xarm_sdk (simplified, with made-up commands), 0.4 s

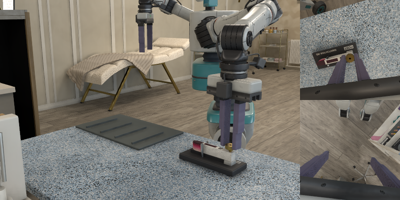R 372 -20 234, 0 0 -100, 0 100 0, 128. L -61 759 76, 0 0 -100, -81 58 0, 25. Camera -81 1610 387, 25 -94 -23, -97 -26 -1
right.set_servo_cartesian([372.1, -19.7, 234.1, 180.0, 0.0, -180.0])
right.set_gripper_position(850)
left.set_servo_cartesian([-60.8, 759.4, 75.6, -179.8, -0.1, -125.8])
left.set_gripper_position(167)

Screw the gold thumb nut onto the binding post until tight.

right.set_servo_cartesian([372.1, -19.6, 234.1, 180.0, 0.0, -180.1])
left.set_servo_cartesian([-60.9, 759.4, 73.3, -179.8, -0.1, -168.6])
left.set_gripper_position(137)
